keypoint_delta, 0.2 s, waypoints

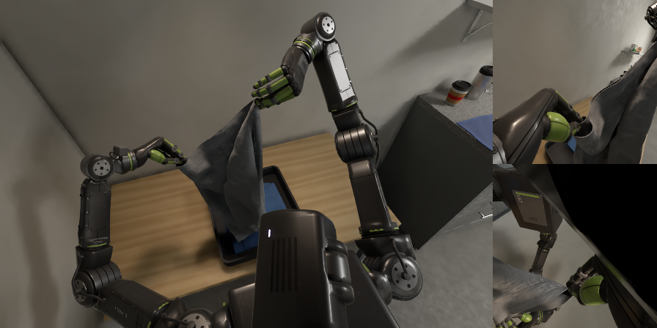R 22 363 514, -85 49 -20, 17 -9 -98, 0, tips 15 44 123, 22 50 125, 5 50 126, -12 47 122, -27 48 109. L -219 570 529, 77 64 3, -14 21 -97, 0, tips 12 -43 123, 21 -48 125, 4 -51 127, -12 -47 122, -27 -49 109. Base. Camera 1029, -3 75 66, 100 4 0

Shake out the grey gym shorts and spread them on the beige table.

R514505498497496517497502517t507540474i496474485m500486492r500501500l500500500 L498481488489511516488509516t510459473i496524486m501517490r500499500l500500500
